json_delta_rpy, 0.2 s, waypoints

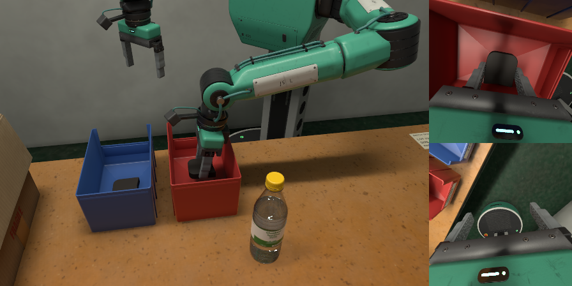R 616 -116 219, 0 0 -100, 0 -100 0, 110. L 714 156 73, 12 -14 -98, -70 -72 1, 56. Camera 1179 539 607, -63 -47 -61, -59 81 -1

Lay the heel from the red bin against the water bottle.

{"right": {"position": {"x": -0.7, "y": 0.4, "z": -0.8}, "rotation": {"roll": 0.0, "pitch": -0.1, "yaw": 0.0}}, "left": {"position": {"x": 10.0, "y": 41.6, "z": 86.4}, "rotation": {"roll": 0.0, "pitch": -0.1, "yaw": 0.0}, "grip": 0.30}}
